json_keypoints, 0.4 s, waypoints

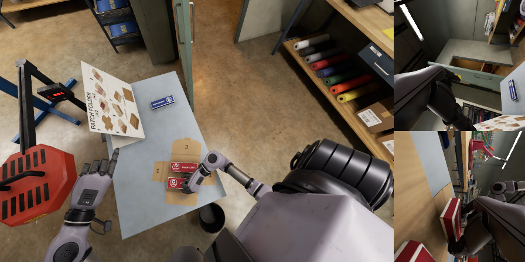R 264 -3 45, 59 56 -58, -63 77 10, 32, tips 14 12 125, 23 73 126, 5 45 63, -12 42 56, -28 40 51. L 468 110 356, 78 -37 -51, 4 84 -54, 71, tips 15 12 123, 26 -105 125, 5 -43 74, -11 -40 66, -27 -37 59. Base. Camera 199 -40 839, 25 -26 -93, -72 -69 0
{"right": {"points": [192.8, -70.1, 114.8, 279.9, -23.2, 42.0, 247.3, 16.7, 47.2], "thumb": [14.4, 12.4, 124.5], "index": [22.8, 73.1, 125.6], "middle": [5.0, 45.3, 62.8], "ring": [-11.7, 42.3, 55.9], "little": [-27.6, 39.5, 51.0]}, "left": {"points": [374.2, 154.3, 416.4, 469.8, 148.8, 330.8, 466.1, 72.1, 380.5], "thumb": [15.0, 12.3, 123.0], "index": [25.9, -105.2, 124.5], "middle": [5.0, -43.2, 74.3], "ring": [-11.3, -40.3, 66.2], "little": [-27.0, -37.5, 59.3]}, "base": [0.0, 0.0, 0.000]}

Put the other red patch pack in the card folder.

{"right": {"points": [193.1, -69.2, 92.5, 275.4, -16.9, 20.3, 252.5, 11.4, 23.9], "thumb": [15.8, 27.0, 122.4], "index": [21.8, 58.3, 122.5], "middle": [5.0, 44.6, 63.3], "ring": [-11.5, 41.6, 56.5], "little": [-27.4, 39.6, 50.9]}, "left": {"points": [374.1, 154.3, 416.5, 469.7, 148.8, 330.8, 466.0, 72.0, 380.7], "thumb": [15.0, 11.9, 123.1], "index": [25.9, -104.4, 124.4], "middle": [5.0, -43.7, 75.0], "ring": [-11.1, -40.3, 66.1], "little": [-26.7, -37.1, 59.7]}, "base": [0.1, 0.0, 0.000]}
